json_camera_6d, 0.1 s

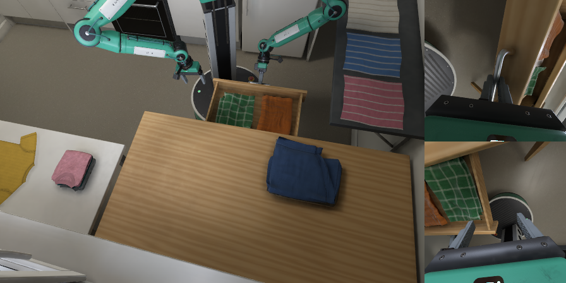R -88 -308 1380, 27 45 85, -93 -9 35, 90. L 274 -330 1556, -10 93 35, -23 33 -92, 12. Base. Camera 1984, -9 -43 -90
{"right": {"position": [-0.088, -0.308, 1.380], "rotation": [-0.236, 0.890, -0.391, -0.932, -0.094, 0.349], "gripper": 0.090}, "left": {"position": [0.274, -0.330, 1.556], "rotation": [0.968, 0.170, -0.186, -0.233, 0.325, -0.917], "gripper": 0.012}, "base": [0.000, 0.000, 0.000]}

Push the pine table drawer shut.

{"right": {"position": [-0.089, -0.308, 1.380], "rotation": [-0.236, 0.890, -0.390, -0.932, -0.094, 0.350], "gripper": 0.090}, "left": {"position": [0.268, -0.307, 1.545], "rotation": [0.967, 0.172, -0.191, -0.237, 0.314, -0.919], "gripper": 0.000}, "base": [0.000, 0.000, 0.000]}
